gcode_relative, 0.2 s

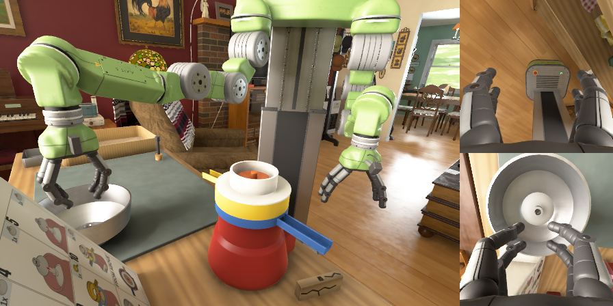R 587 -505 139, 0 0 -100, -80 60 0, 37, tips 18 -26 146, 18 26 147, -18 26 147, -18 -26 147. L 369 122 73, 0 0 -100, 0 -100 0, 126, tips 18 74 147, 18 -74 147, -18 -74 147, -18 74 147. Base. Camera 971 -147 395, -93 -11 -34, -13 99 4

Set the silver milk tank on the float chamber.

T1 G91 G1 X-0.2 Y0.1 Z-6.2 A0.0 B0.0 C0.0 S36.1
